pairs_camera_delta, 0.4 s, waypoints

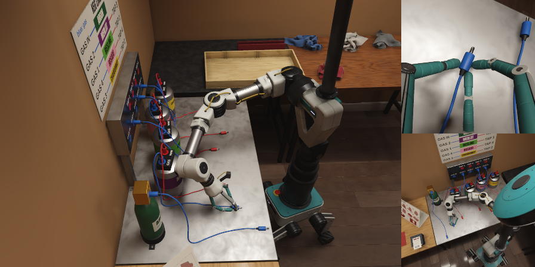R 141 330 1322, 54 66 52, -19 70 -69, 17, tips 0 -21 199, 12 7 200, -8 5 197. Base. Camera 1181, -2 -71 -70

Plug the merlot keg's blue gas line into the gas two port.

position x=-1 y=+3 z=+2 rotation rx=+0.1 ry=+0.0 rz=+0.0 grip=-17 thumb thumb_x=+0 thumb_y=+21 thumb_z=-7 index index_x=-21 index_y=-13 index_z=-10 middle middle_x=+18 middle_y=-11 middle_z=-7 | base forward=+0 left=+0 turn_left=+0.0
